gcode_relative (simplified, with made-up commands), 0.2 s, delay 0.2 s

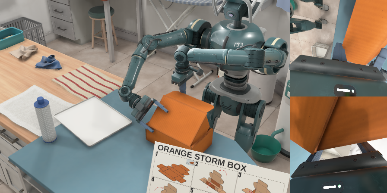R 607 -57 127, 2 95 -30, -67 24 70, 101. L 420 -53 181, -6 0 -100, 100 -2 -6, 0. Base. Camera 1574 720 1086, -63 -55 -55, -64 77 -4

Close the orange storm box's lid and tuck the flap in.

T1 G91 G1 X0.0 Y0.0 Z0.0 A0.0 B0.0 C0.0 S100.2
T2 G91 G1 X14.8 Y-0.2 Z-22.4 A-0.1 B-4.9 C-0.3 S0.0
